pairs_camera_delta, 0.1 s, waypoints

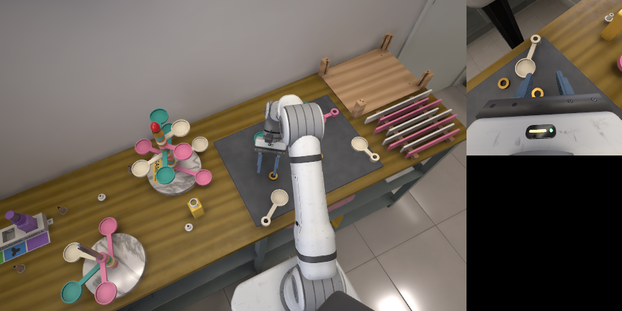R 126 57 1211, -11 95 30, -98 -15 13, 48. Base. Camera 1193, -5 -48 -87

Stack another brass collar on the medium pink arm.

position x=+27 y=-3 z=+29 rotation rx=-0.3 ry=+0.3 rz=+0.2 | base forward=+0 left=+0 turn_left=+0.0
